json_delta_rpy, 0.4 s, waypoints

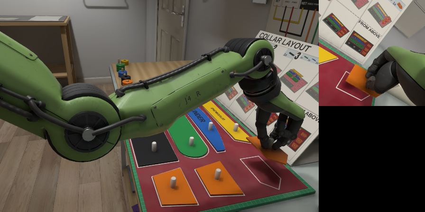R 691 -319 98, 0 -5 -100, 94 -34 1, 4, tips 15 35 124, 24 54 125, 6 55 126, -10 41 60. Base. Camera 245 -541 397, 49 74 -45, 84 -54 3

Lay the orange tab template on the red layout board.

{"arm": {"position": {"x": 1.6, "y": 0.8, "z": -13.7}, "rotation": {"roll": -0.1, "pitch": -0.8, "yaw": 0.5}, "grip": 0.00, "thumb": {"thumb_x": -0.5, "thumb_y": 4.9, "thumb_z": -1.5}, "index": {"index_x": -0.9, "index_y": -1.0, "index_z": -0.5}, "middle": {"middle_x": 0.5, "middle_y": -3.1, "middle_z": -1.1}, "ring": {"ring_x": 0.0, "ring_y": 0.0, "ring_z": -0.1}}}
